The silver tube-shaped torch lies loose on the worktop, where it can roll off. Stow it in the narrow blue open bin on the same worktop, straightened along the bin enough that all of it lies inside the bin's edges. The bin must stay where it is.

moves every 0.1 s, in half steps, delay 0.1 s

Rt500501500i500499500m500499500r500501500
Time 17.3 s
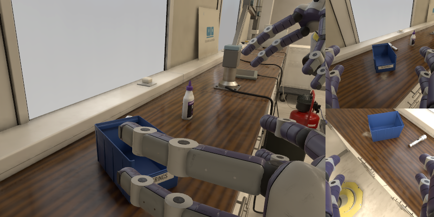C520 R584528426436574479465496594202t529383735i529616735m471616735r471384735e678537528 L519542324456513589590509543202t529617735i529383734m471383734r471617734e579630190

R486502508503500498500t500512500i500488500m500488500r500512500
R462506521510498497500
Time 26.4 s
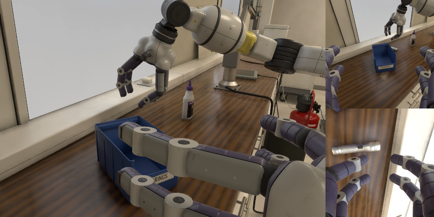C520 R477572479461591511414460530055t529460734i529540734m471540734r471460735e619532495 L519542324456513589590509543202t529617735i529383734m471383734r471617734e579630190

R461560467497498474500
R461566467498498476500
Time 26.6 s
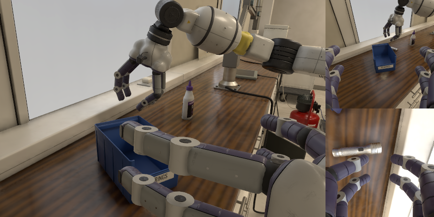C520 R474577477468594509411466529055t529460734i529540734m471540734r471460735e613531489 L519542324456513589590509543202t529617735i529383734m471383734r471617734e579630190

R469562474499500482500
R478556480500500488500
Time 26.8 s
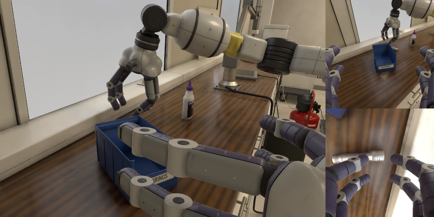C520 R470584473477597506407477529055t529460734i529540734m471540734r471460735e604530477 L519542324456513589590509543202t529617735i529383734m471383734r471617734e579630190

R487550489502500495500
R495542496
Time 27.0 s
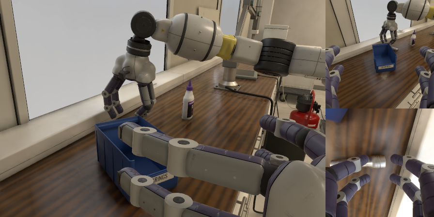C520 R468591471483598504406483529055t529460734i529540734m471540734r471460735e598530468 L518543324456513589590509543202t529617735i529383734m471383734r471617734e579630190

R498534501504502503500
R501526502
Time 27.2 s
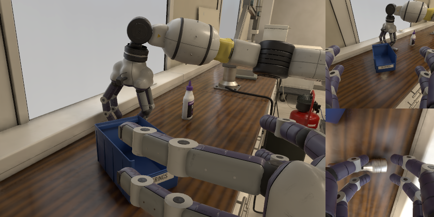C520 R468595470484599505406484529055t529460734i529540734m471540734r471460735e597532467 L519542324456513589590509543202t529617735i529383734m471383734r471617734e579630190

R500516500
R500508500
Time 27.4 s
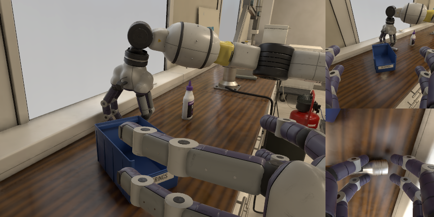C520 R468599470484599506406483529055t529460734i529540734m471540734r471460735e598534468 L519542324456513589590509543202t529617735i529383734m471383734r471617734e579630190

R500504500
hold
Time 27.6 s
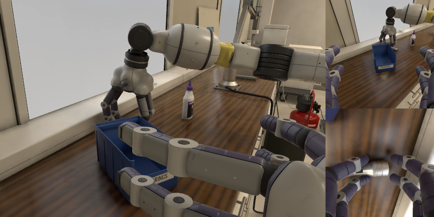C520 R468599470483598506406482529055t529460734i529540734m471540734r471460735e598534468 L519542324456513589590509543202t529617735i529383734m471383734r471617734e579630190

hold
hold
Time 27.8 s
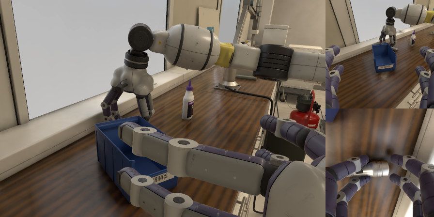C520 R468600470483598506406482529055t529460734i529540734m471540734r471460735e598534468 L519542324456513589590509543202t529617735i529383734m471383734r471617734e579630190

R500502500t500509500i500491500m500491500r500510500
R499502498t500512500i500489500m500489500r500512500
Rt500512500i500489500m500489500r500512500
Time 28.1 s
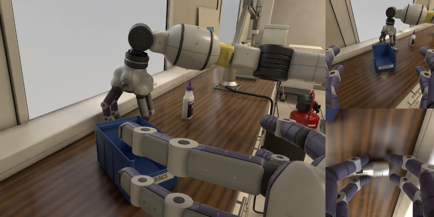C520 R468600470483598506406482529050t529462734i529538734m471538734r471462735e598535468 L519542324456513589590509543202t529617735i529383734m471383734r471617734e579630190

Rt500501500i500499500m500499500r500502500
Rt500502498i500496498m500495498r500505497
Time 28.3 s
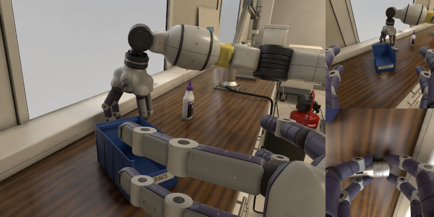C520 R467600470483598506406482529035t530470735i529531735m471531735r471470735e598535468 L519542324456513589590509543202t529617735i529383734m471383734r471617734e579630190

Rt500505497i500490496m500490496r500510495
Rt500507497i500489496m500488496r500512495
